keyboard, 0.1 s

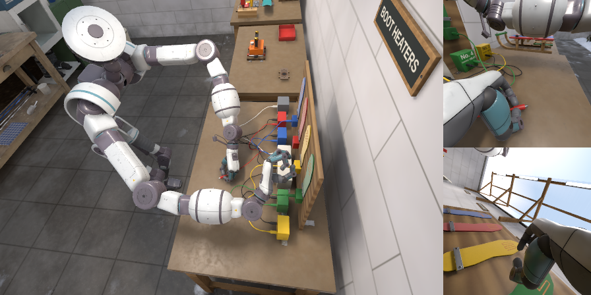R 195 811 551, 95 -16 26, -29 -73 62, 10, tips 24 36 133, 26 80 136, 9 54 92. L -115 1123 684, -45 86 -22, -44 0 90, 0, tips 25 -42 132, 27 -68 135, 9 -54 87. Base. Camera 1127, -9 78 62, 99 11 0

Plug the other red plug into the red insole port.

R> x1 L> r10 thumb -1 4 2 index -1 -4 2 middle 0 0 -2
